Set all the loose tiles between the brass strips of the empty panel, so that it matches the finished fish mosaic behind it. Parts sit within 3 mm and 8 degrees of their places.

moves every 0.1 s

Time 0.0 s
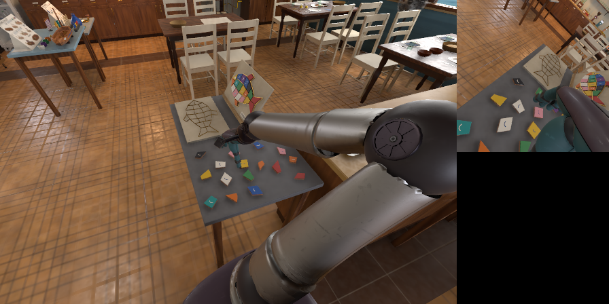C546 R502635379500600500451500587096t515488623i521606624m504606625r487607622l472604602e551538288 E471546

R500500499
B500502498
B501507491
R500499499 B503514482
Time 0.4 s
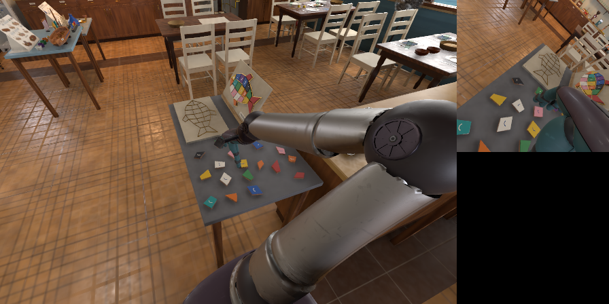C546 R502635378500600500451500587096t515488623i521606624m504606625r487607622l472604602e551538289 E471546

R499499499 B505522472
B507529464
B508535455
B510541447
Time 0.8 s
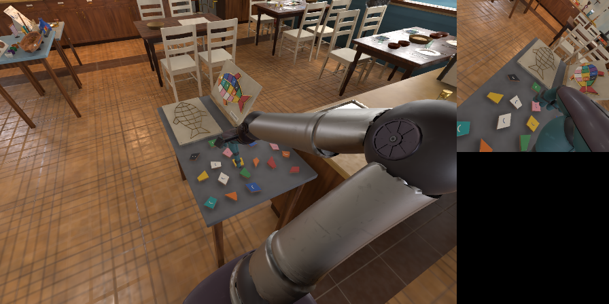C546 R502635379500600500451500587096t515488623i521606624m504606625r487607622l472604602e551538288 E471546

B512547439
B514552433
B515556427
B516560422
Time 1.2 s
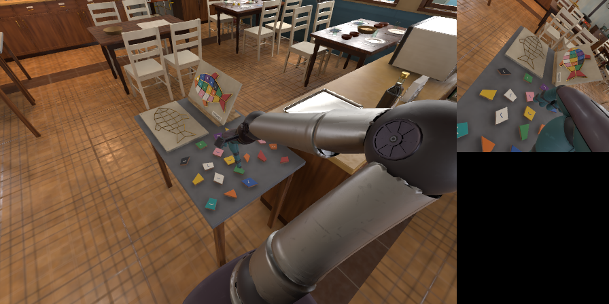C546 R502635379500600500451500587096t515488623i521606624m504606625r487607622l472604602e551538289 E471546

B517563418
B518565416
B519566414
B519567413
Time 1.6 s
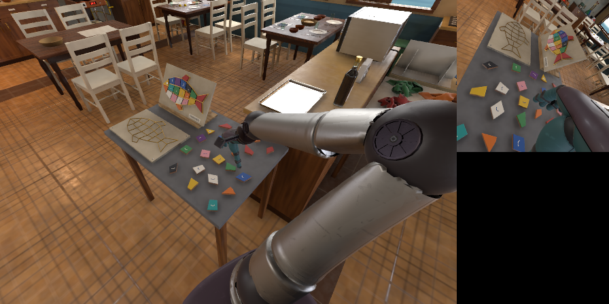C546 R502635379500600500451500587096t515488623i521606624m504606625r487607622l472604602e554538291 E471546

B519567413
B518566414
B518564416
B517561420
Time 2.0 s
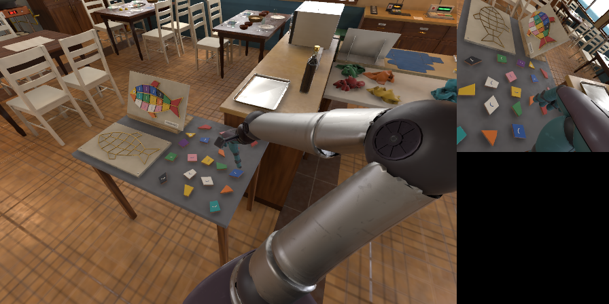C546 R502635379500600500451500587096t515488623i521606624m504606625r487607622l472604602e554538291 E471546

B516558424
B514554429
B513550435
B511545442
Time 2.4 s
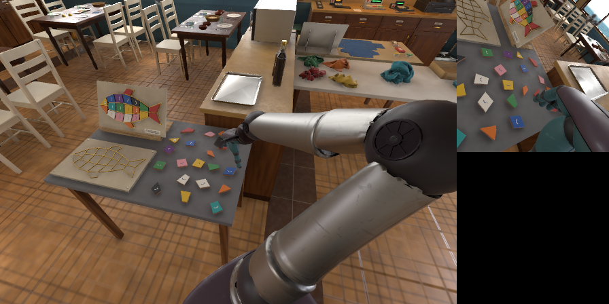C546 R502635379500600500451500587096t515488623i521606624m504606625r487607622l472604602e553538290 E471546

B509539450
B507532458
B506526466
B504519475
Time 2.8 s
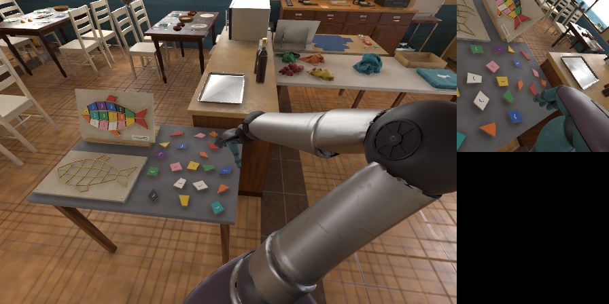C546 R502635379500600500451500587096t515488623i521606624m504606625r487607622l472604602e552538289 E471546

B503512485
B501505494
B502505496
B505510492
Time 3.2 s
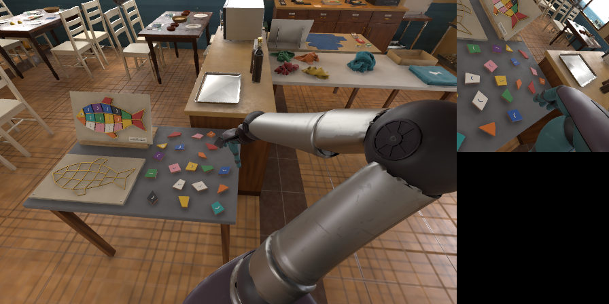C546 R502635379500600500451500587096t515488623i521606624m504606625r487607622l472604602e551538288 E471546

B510519486
B515527481
B519534475
B523541470
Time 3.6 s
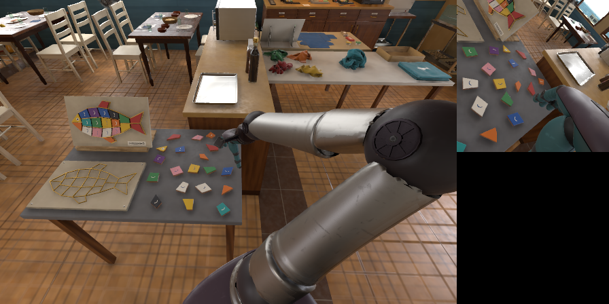C546 R502635379500600500451500587096t515488623i521606624m504606625r487607622l472604602e553538289 E471546

B526546466
B529551462
B532555458
B534560455
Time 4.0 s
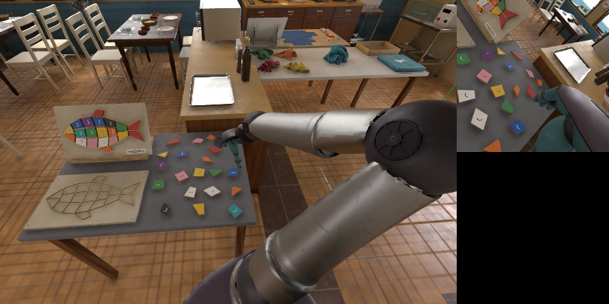C546 R502635379500600500451500587096t515488623i521606624m504606625r487607622l472604602e551538289 E471546

B536562453
B537564452
B538565451
B537566451
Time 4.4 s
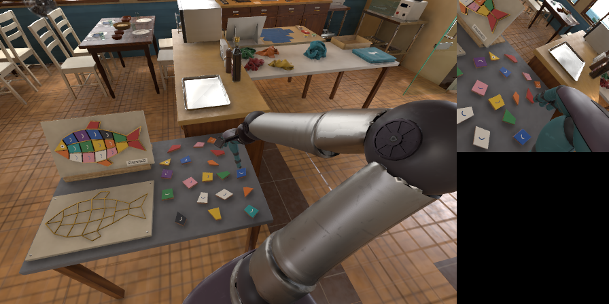C546 R502635379500600500451500587096t515488623i521606624m504606625r487607622l472604602e555538289 E471546

B537565451
B536563453
B535560454
B533556457
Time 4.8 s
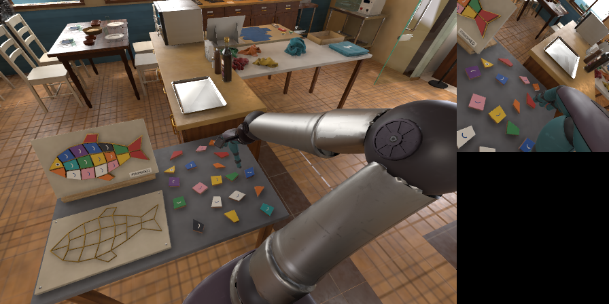C546 R502635379500600500451500587096t515488623i521606624m504606625r487607622l472604602e554538289 E471546

B530552460
B527548465
B523542469
B520536473
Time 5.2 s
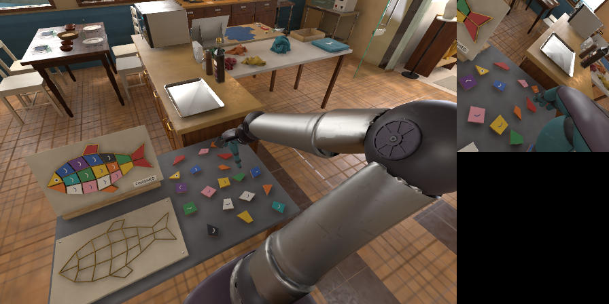C546 R502635379500600500451500587096t515488623i521606624m504606625r487607622l472604602e554537289 E471546

B516529478
B512522484
B507514490
hold
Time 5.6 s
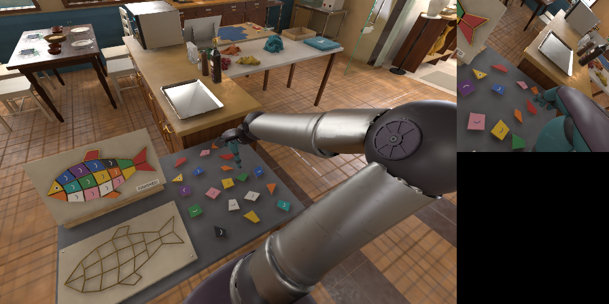C546 R502635379500600500451500587096t515488623i521606624m504606625r487607622l472604602e552538288 E471546

hold
hold
hold
hold
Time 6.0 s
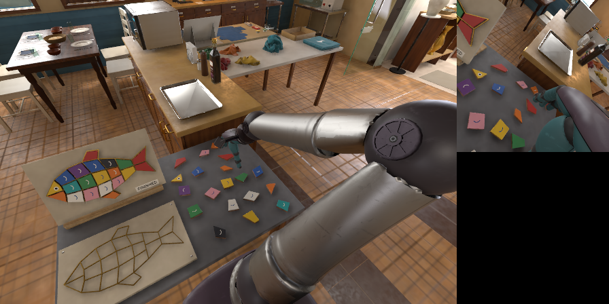C546 R502635379500600500451500587096t515488623i521606624m504606625r487607622l472604602e551538288 E471546

hold
R500503499e500504500
R500510499e500511500
R500520499e500519500
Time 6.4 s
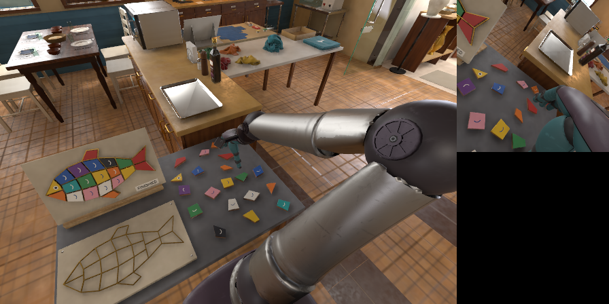C546 R502635379500600500451500587096t515488623i521606624m504606625r487607622l472604602e551538288 E471546

R500528499e500525502
R500532500e500527504
R501530500e500527503
R501527500e500526501
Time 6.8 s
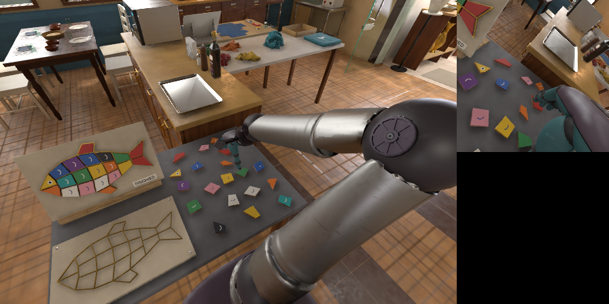C546 R502637379500600500451500587096t515488623i521606624m504606625r487607622l472604602e551538290 E471546

R501525499e500526500
R500524499e500525499
R500524499e500525500
R500522500e500525499
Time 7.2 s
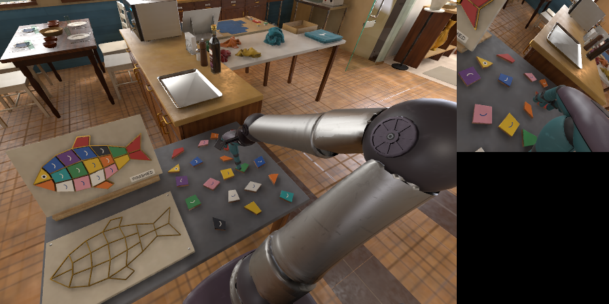C546 R502637379500600500451500587096t515488623i521606624m504606625r487607622l472604602e551538289 E471546

R500517500e500524496
hold
hold
hold
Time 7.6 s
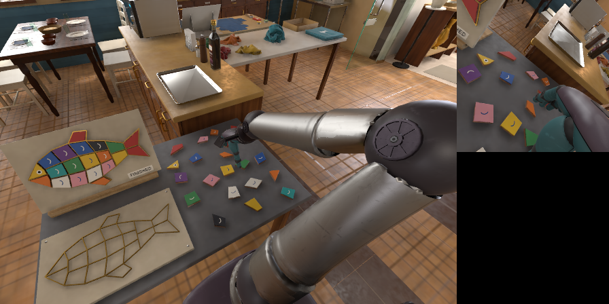C546 R502635379500600500451500587096t515488623i521606624m504606625r487607622l472604602e551538288 E471546

hold
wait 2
E512503
E538509
E570516
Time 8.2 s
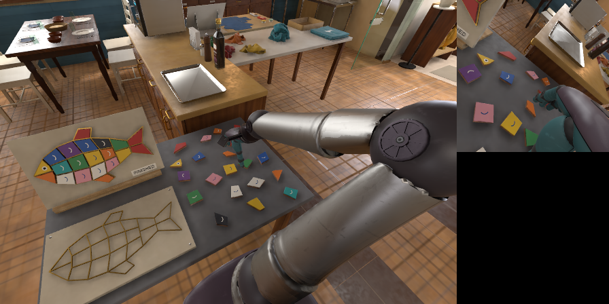C546 R508635379500600500454500589096t515488623i521606624m504606625r487607622l472604602e554537286 E473546

E591520
E593521
E571516
R500500499
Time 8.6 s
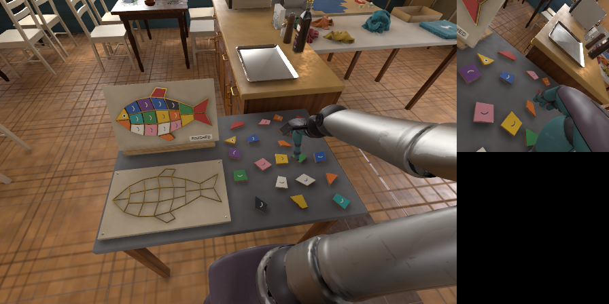C551 R555633369500600500485500599096t515488623i521606624m504606625r487607622l472604602e569536267 E491550

hold
hold
hold
hold
hold
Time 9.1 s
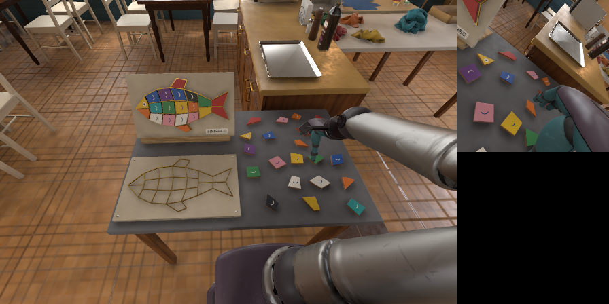C552 R568633363500600500495500600096t515488623i521606624m504606625r487607622l472604602e572535261 E497552

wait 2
Ri501500500r500489501l500498501
Ri502500500m501500500r500458494l502476507
Ri502500500m502500500r502437467l506446496
Rm502500500r503451448l507440468
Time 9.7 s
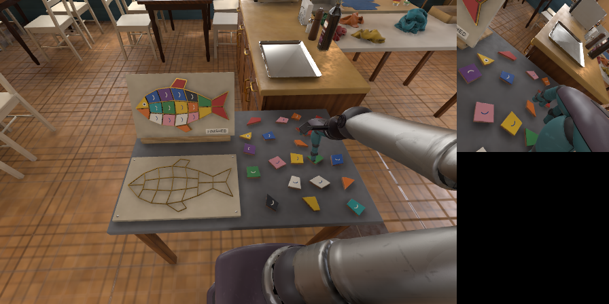C552 R568633363500600500495500600096t515488623i523605624m505606625r488561612l474575609e572535261 E497552

Rl505463455
Rl501490466
hold
Rr500500498l500502495
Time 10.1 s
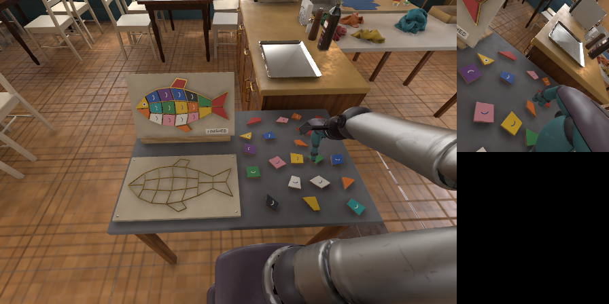C552 R568633363500600500495500600096t515488623i523606624m506606625r490540571l478538564e572535261 E497552

Rr500501496l501501497
R502499501500499500500
R505498503500498500500r500500498
R509498506501497500500r500500499e519509500
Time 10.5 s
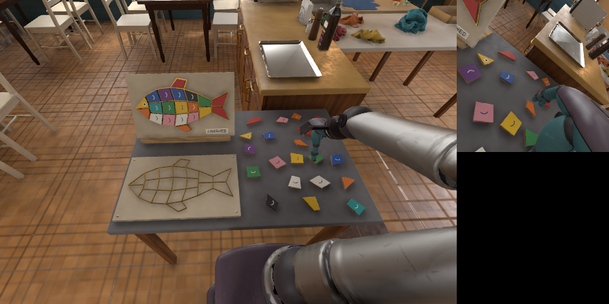C552 R569633364500600500494500600096t515488623i523606624m506606625r490540567l479539560e573536261 E497552

R513498508501496501500e528514499
R517498510502495501500e536520499
R522499512502494501500e541525499
R528500514502494500500e544531499
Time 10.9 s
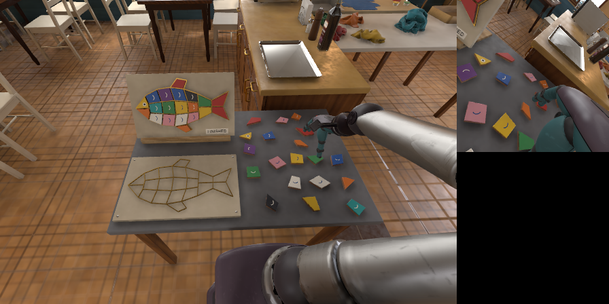C552 R574633367499600501488498599096t515488623i523606624m506606625r490540566l479539560e584542261 E497552

R533504514502494500500e547537500
R538508514502495500500e548542500
R541513513502496499500e547546501
R544517511e544549501
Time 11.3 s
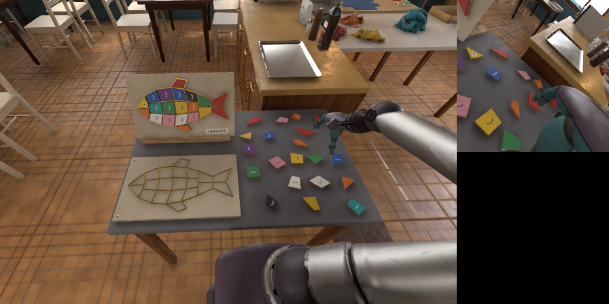C552 R586635373499600504482496598096t515488623i523606624m506606625r490540566l479539560e600556261 E497552

R544522509500499499500e540551502
R544526507e535552502
R541529506499500499500e530551503
R537530504498500499500e524547503
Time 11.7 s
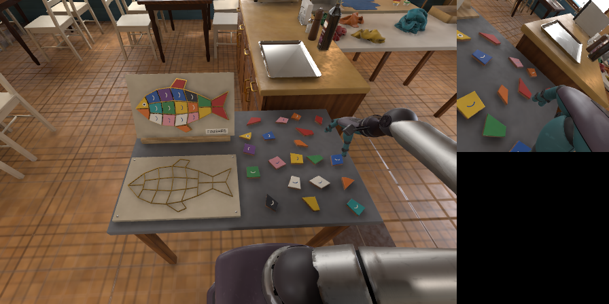C552 R602643376499600503481497598096t515488623i523606624m506606625r490540566l479539560e613574261 E497552

R531529502498501499500e519542503
R526527500498501499500e515536502
R520522499498501499500e510526501
R513515498e507519501
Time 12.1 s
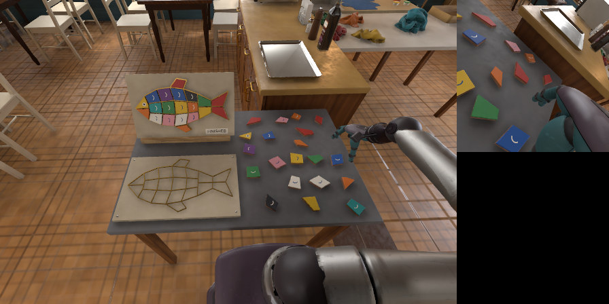C552 R611653376500600501482499598096t515488623i523606624m506606625r490540566l479539560e619587262 E497552

R507508499
hold
hold
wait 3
R498499499
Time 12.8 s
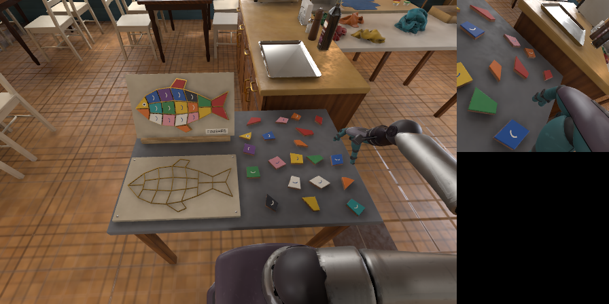C552 R614655376500600500482500598096t515488623i523606624m506606625r490540566l479539560e620590262 E497552

R498498498
hold
hold
hold
hold
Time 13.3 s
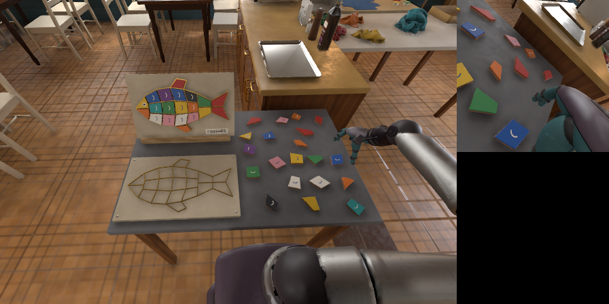C552 R613655376500600500482500598096t515488623i523606624m506606625r490540566l479539560e620589262 E497552

R499511500t500511501i500485501m500488500
R499521500
R498526499t500513501i500488500m500488500
R499522499t500512500i501490500m500488500
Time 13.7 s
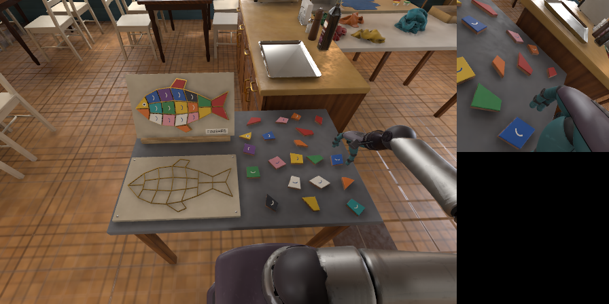C552 R613662376500600500482500598075t515501625i523589625m506593625r490540566l479539560e620591263 E497552

R499515499t500512500i501495500m500488500
R499509500t500504500i500495500m500495500
R499504500t500504500i500497500m500497500
R499502499t500503500r500500499l500500499
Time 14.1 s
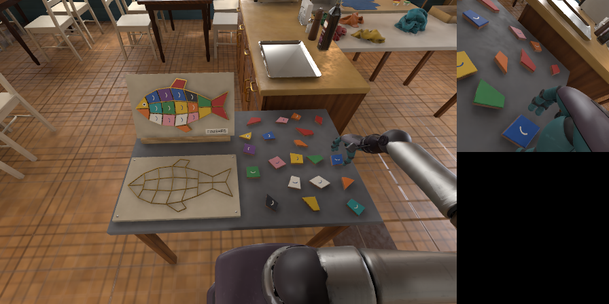C552 R613665376500600500482500598060t515509625i524583625m506584625r490540566l479539560e621593263 E497552

Rt500502500i500499500m500498500
Rt500503500i500498500m500497500
Rt499500500i499500500m500499500
R499500500t500499500i500501500
R500508500t500499500i500501500l500500501e502508500
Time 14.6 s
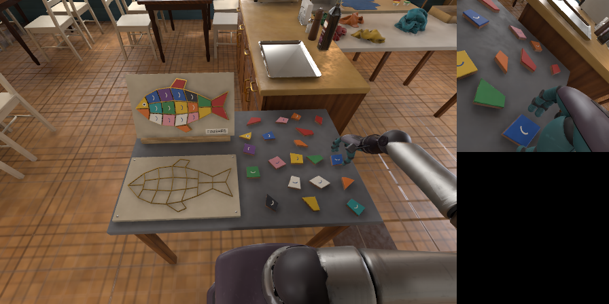C552 R613665376500600500482500598055t515512624i523582626m506581625r490540566l479539559e621593263 E497552

R500516500t500505500i500495500m500495500
R500516500t500505500i500495500
R499510500t500505500i500495500m500495500
R499504499t500504500i500495500m500495500
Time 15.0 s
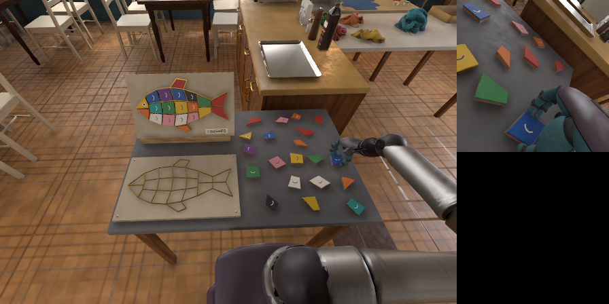C552 R613670376500600500482500598046t515516625i524578626m506577625r490540566l479539560e622596264 E497552

Rt500504500i500499500m501500500
Rt500501500i500499500m500499500
Rt501505499i500497499m500497499l500500499
Rt501510498i500494499m500493498r500500497l500500497
R499499500t501512498i499493499m500493498l501500497
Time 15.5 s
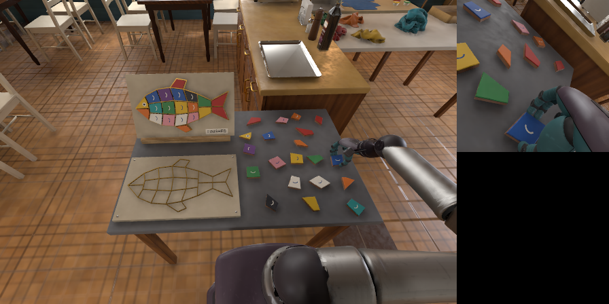C552 R613670376500600500482500598043t515518624i524576625m506575625r490540565l479539559e622596264 E497552

R499493500r500500497
R498487499t501512498i499493499m500493498r500500497l501501498
R489479498500497500500l500500498
R477475497500494500500r500500497l500500498
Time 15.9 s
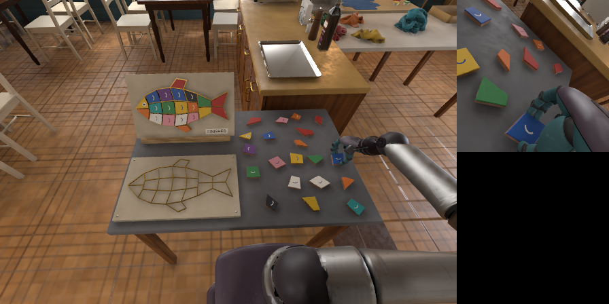C552 R613667376500600500481500598042t515518624i523575625m507575625r490540561l479540556e621594263 E497552

R459473496500489500500m499494499r500500497l500500498e498492498
R446474495500484500500e498492500
R433482493500480501500r500501498l500501498e499496504
R427490492500478500500e499497510
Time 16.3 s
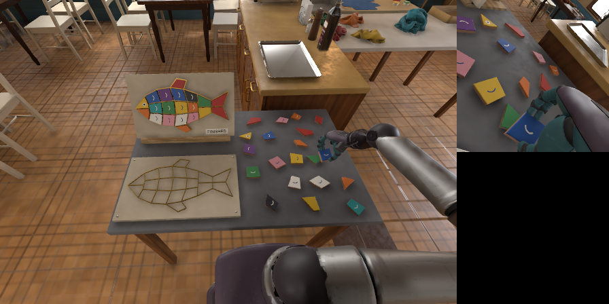C552 R593659374500600500462500593042t515518624i523575625m506574625r491541558l479540553e620591264 E497552

R423497492500478500500e499500516
R423498492500478500500t500513498r499501499l500501498e499501521
R423499492500478501500e498502527
R422499492500477501500e498503531
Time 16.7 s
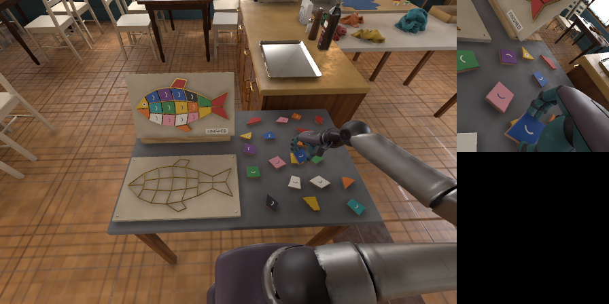C552 R567658371500600500440500580042t515518624i523575625m506575625r490542557l478542551e620590270 E497552

R422500492500477501500r500501499e496503536
R422499492500477500500e493503542
R423499492500477500500
R423499492500477500500
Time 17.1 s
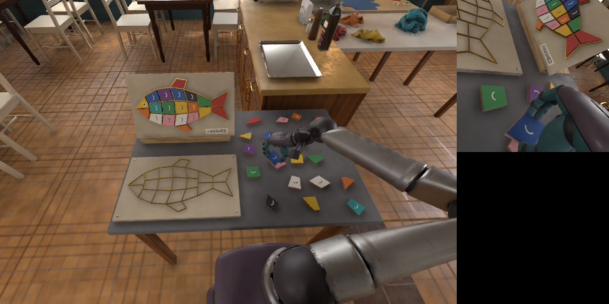C552 R541658369501600500420500560041t515518624i523575625m506574625r490542556l478542551e618591284 E497552

R423500491500477501500e482502553
R423500491500478501500t501509498i500494499m500494499r500501500e479505555
R423500491500478501500t501505499i500495499m500495499e473507558
R428499492500479500500t500497502i501499501m501498501r500498510l501497509e472508555
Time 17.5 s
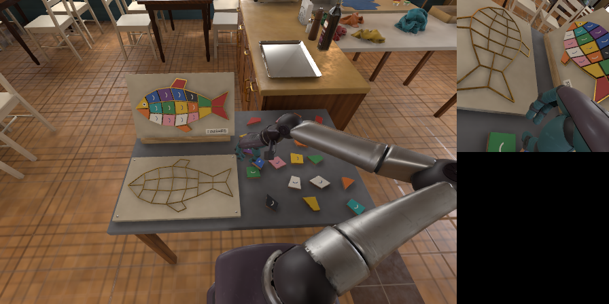C552 R518658366500600500408500540019t516532622i523566624m506566623r490543556l478542551e611592302 E497552

R451499495t499496503i501500502m501499502
R476499497501493500500t499498502i501499501m500498501l500499507
Rt500503500i500496500m500496500
Rt500505500i500495500m500495500
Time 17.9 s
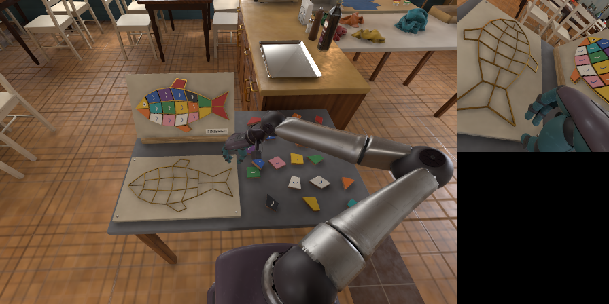C552 R506658365501600500404500528019t515530624i524565625m506564625r490540566l479539560e605593312 E497552

R500499499500500500500t500505500i500496500m500496500
Ri500495500m500496500
Rt500504500i500495500m500495500
Rt500504500i500495500
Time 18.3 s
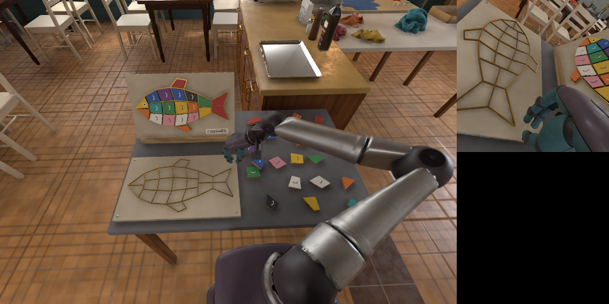C552 R505658365501600500404501528007t515536624i524558625m506557625r490540566l478539560e605593312 E497552

Rt500504500i500495500m500495500
Rt500504500i500495500m500495500
R503496503500499500500t500488500i500512500m500513500
R509488509500497500500t500475500i500524500m500526500
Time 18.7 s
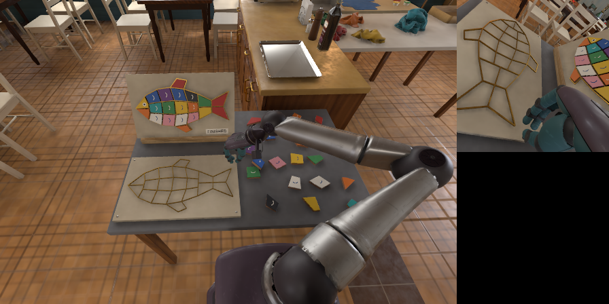C552 R506658366501600500404501527013t515533625i524561626m506561625r490540566l478539560e605593312 E497552

R518480520500493500500t500475500i500521500
R528474531500489500500i499516500m500515500
R535477540500486500500e499520509
R539484543500485500500e495525515
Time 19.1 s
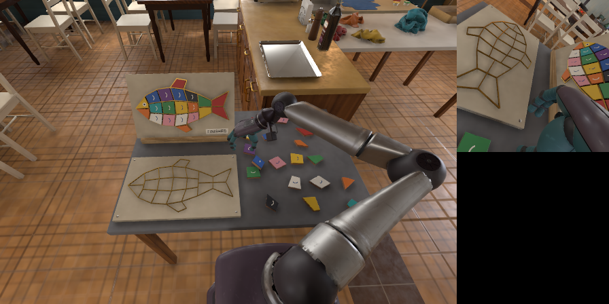C552 R514651375501600500401500517054t515512625i523581626m506581625r490540566l478539560e606597313 E497552

R535492539500486500500e492522517
R527498530500489500500e492515514
R517500519500493500500
R509500509
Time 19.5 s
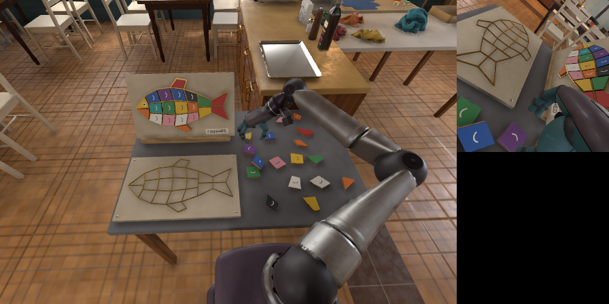C552 R524649387500600500400500503055t515512625i523582626m507582625r490540566l478539560e603603317 E497552

hold
hold
hold
R502504495498504501500
R505509489495509503500
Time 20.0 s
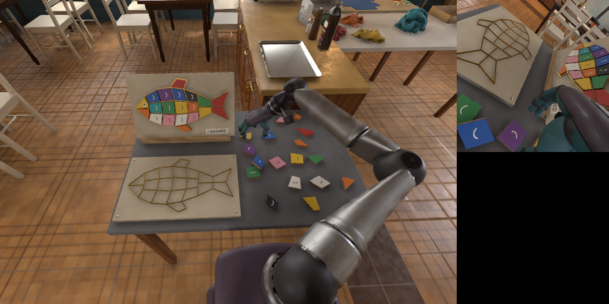C552 R525649387500600500400500502055t515512625i523582626m507582625r490540566l478539560e603603318 E497552

R510517480491516506500
R513522474488522509500
R515525470486525511500
R515525470487525511500e526520459
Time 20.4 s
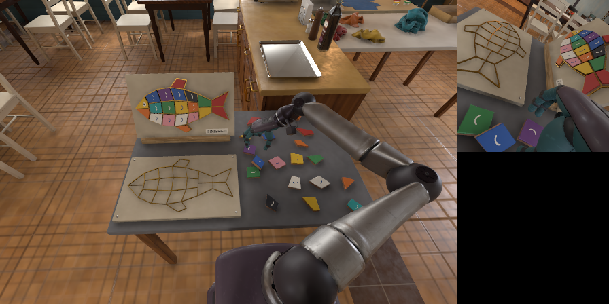C552 R529656379490599488404493526055t515512625i523582626m507582625r490540566l478539560e611607308 E497552

R512522475490520510500e520520465
R508520482493514507500e514519474
R504513490e507510486
Re503504494
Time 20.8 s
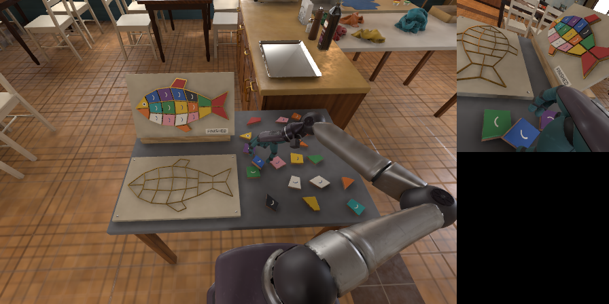C552 R531663372477596482411488545055t515512625i523582626m507582625r490540566l478539560e616613298 E497552

R500501498500501500500
hold
hold
R500493499500501500500
